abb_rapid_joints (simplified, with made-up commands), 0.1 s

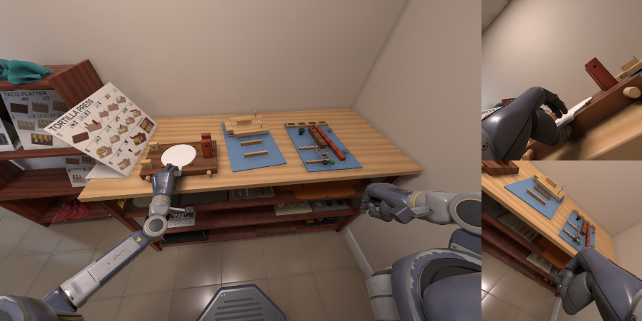R joints 106 42 -53 129 65 -105 -7, 304 -390 132, -1 0 -100, 100 1 -1, 0, tips 21 44 80, 17 48 124, 6 44 75, -10 40 66, -22 38 59. L joints 79 45 -119 97 -74 -42 118, 569 230 49, 84 0 -54, -54 -1 -84, 20, tips 15 -29 124, 23 -65 125, 6 -64 125, -10 -41 65, -22 -39 59. Torso joints 560. Base. Camera 113 -7 573, 70 -6 -72, -9 -100 0
T_ROB_R: MoveAbsJ [106.4,42.0,-52.5,128.6,64.9,-105.1,-7.0], v10, fine, tool0;
T_ROB_R: g_MoveTo 0.0;
T_ROB_R: Set_thumb [21.0,44.3,80.4];
T_ROB_R: Set_index [17.2,47.8,124.5];
T_ROB_R: Set_middle [6.0,43.6,74.6];
T_ROB_R: Set_ring [-10.1,40.5,66.3];
T_ROB_R: Set_little [-22.0,38.5,59.5];
T_ROB_L: MoveAbsJ [79.1,45.3,-118.7,97.2,-74.1,-41.6,118.0], v10, fine, tool0;
T_ROB_L: g_MoveTo 20.3;
T_ROB_L: Set_thumb [14.6,-29.0,124.4];
T_ROB_L: Set_index [23.2,-64.5,125.2];
T_ROB_L: Set_middle [6.0,-64.0,125.4];
T_ROB_L: Set_ring [-9.9,-40.8,65.0];
T_ROB_L: Set_little [-21.7,-39.3,58.7];
Set_torso [560.4];
Set_base [0.0,0.0,0.0];

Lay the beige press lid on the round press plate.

T_ROB_R: MoveAbsJ [106.4,42.0,-52.5,128.6,65.0,-105.1,-7.0], v10, fine, tool0;
T_ROB_R: Set_thumb [21.0,43.8,80.5];
T_ROB_R: Set_index [16.9,47.5,124.8];
T_ROB_R: Set_middle [5.8,43.9,73.8];
T_ROB_R: Set_ring [-10.2,39.9,66.8];
T_ROB_R: Set_little [-22.0,38.5,59.4];
T_ROB_L: MoveAbsJ [81.9,46.4,-122.4,99.8,-74.7,-43.4,118.3], v150, fine, tool0;
T_ROB_L: g_MoveTo 21.9;
T_ROB_L: Set_thumb [14.6,-27.1,124.4];
T_ROB_L: Set_index [23.2,-66.5,125.2];
T_ROB_L: Set_middle [6.0,-66.5,125.4];
T_ROB_L: Set_ring [-9.9,-40.3,65.3];
T_ROB_L: Set_little [-21.6,-39.4,59.5];
